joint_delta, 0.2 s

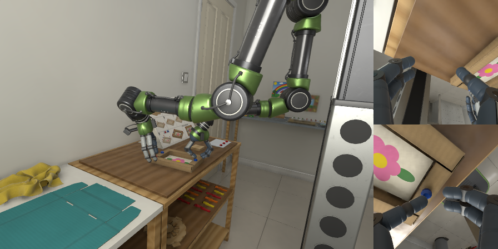R joints -28 -9 93 15 -50 154, 404 -28 831, -3 -3 -100, -68 -73 5, 21, tips 0 -20 129, 12 18 130, -12 19 131. L joints 9 8 83 43 -90 118, 487 195 894, -26 -16 -95, 51 -86 0, 66, tips 0 42 146, 12 -41 147, -12 -41 147. Torso joints 764. Base. Camera -34 796 1195, 52 -83 -22, -84 -54 6

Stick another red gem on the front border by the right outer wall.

R500501489501508498499t500500500i500500500m500499500 L500501499500500500501t500500500i500499500m500500500
